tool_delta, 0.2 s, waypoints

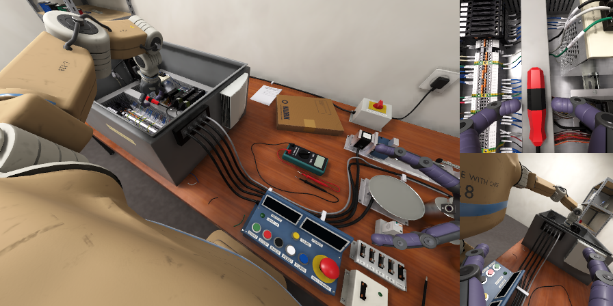R 250 236 103, -95 10 31, 25 -41 88, 126, tips 0 -74 146, 0 74 147. L -360 425 628, -35 90 24, 55 -1 84, 37, tips 0 26 130, 0 -27 131. Camera 1264, 0 79 61, 100 0 0

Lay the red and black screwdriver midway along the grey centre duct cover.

L501500499500500500498t500499500i500502500
